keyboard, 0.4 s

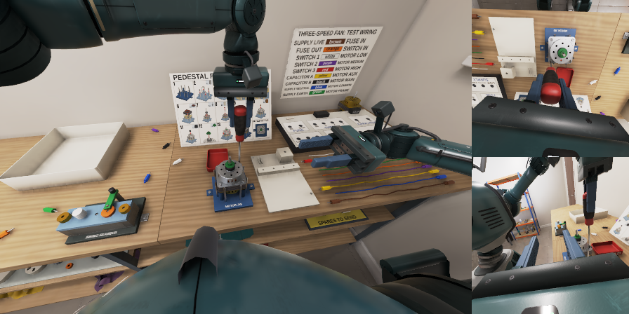R 163 233 247, -99 0 -16, -16 0 99, 48. L 11 220 349, 1 100 -1, -100 1 4, 29. Base. Head -10 45. Camera 473, 0 71 71, 100 0 0

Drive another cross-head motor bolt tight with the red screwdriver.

L> a3 i1 e49 x29
